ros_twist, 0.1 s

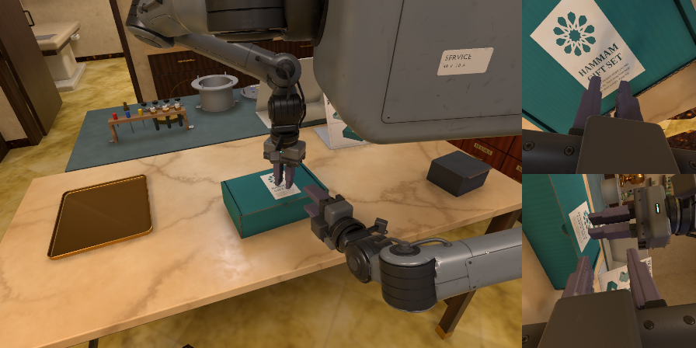R 150 126 952, 95 31 -11, 10 3 99, 40. L 276 172 915, 3 1 -100, -52 -85 -2, 20. Base. Camera -392 255 1402, 82 -3 -57, -6 -100 -4

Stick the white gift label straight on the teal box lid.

right_twist: {linear: {x: 0.000, y: 0.000, z: 0.000}, angular: {x: 0.00, y: 0.00, z: 0.00}}
right_gripper: {position: 0.040}
left_twist: {linear: {x: 0.036, y: 0.132, z: 0.193}, angular: {x: 0.00, y: 0.00, z: 0.00}}
left_gripper: {position: 0.057}
cmd_vel: {linear: {x: 0.000, y: 0.000}, angular: {z: 0.00}}
